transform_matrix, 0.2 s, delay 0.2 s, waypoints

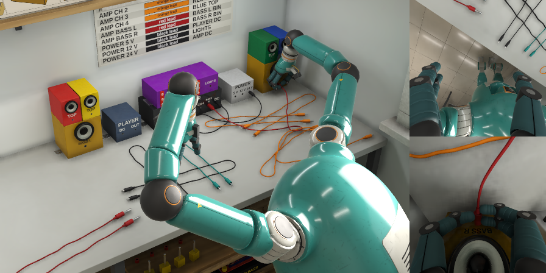R 450 -740 23, 23 -10 -97, 44 90 1, 7, tips 0 -13 129, 12 10 129, -12 12 131. L 372 167 258, 0 0 -100, 0 -100 0, 126, tips 0 75 145, 12 -74 147, -12 -74 147. Base. Camera -268 1309 1231, 38 -74 -56, -89 -46 2
right matrix: -0.870 0.435 0.233 0.450 0.423 0.900 -0.102 -0.740 -0.254 0.009 -0.967 0.023; gripper: 0.007; thumb: 0.000 -0.013 0.129; index: 0.012 0.010 0.129; middle: -0.012 0.012 0.131
left matrix: 1.000 0.000 0.000 0.372 0.000 -1.000 0.000 0.167 0.000 0.000 -1.000 0.258; gripper: 0.126; thumb: 0.000 0.075 0.145; index: 0.012 -0.074 0.147; middle: -0.012 -0.074 0.147
base: 0.000 0.000 0.000

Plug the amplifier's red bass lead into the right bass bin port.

right matrix: -0.868 0.441 0.228 0.451 0.428 0.898 -0.103 -0.739 -0.250 0.008 -0.968 0.023; gripper: 0.019; thumb: 0.000 -0.019 0.130; index: 0.012 0.018 0.131; middle: -0.012 0.017 0.131
left matrix: 1.000 0.000 0.000 0.372 0.000 -1.000 0.000 0.166 0.000 0.000 -1.000 0.258
base: 0.000 0.000 -0.001
